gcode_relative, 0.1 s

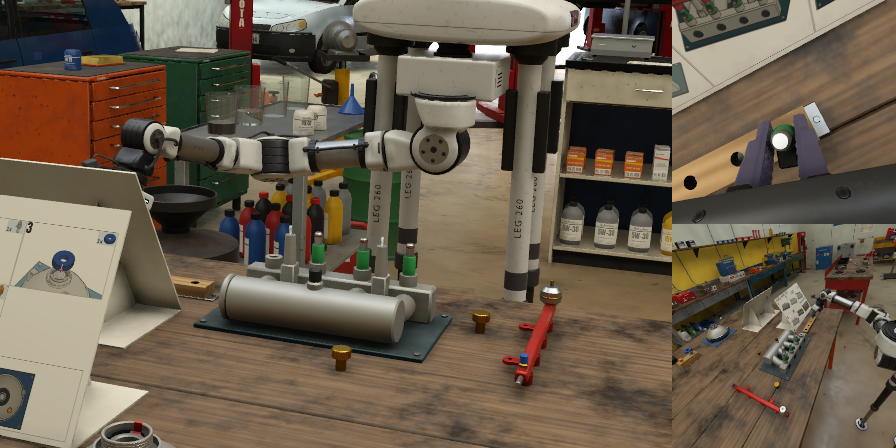R 697 -509 59, 46 -12 -88, -27 -96 -1, 19. Base. Camera 2263 427 575, -92 -29 -24, -31 95 4

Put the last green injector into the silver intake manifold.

G91 G1 X0.8 Y0.7 Z16.8 A0.0 B0.0 C0.0 S0.4
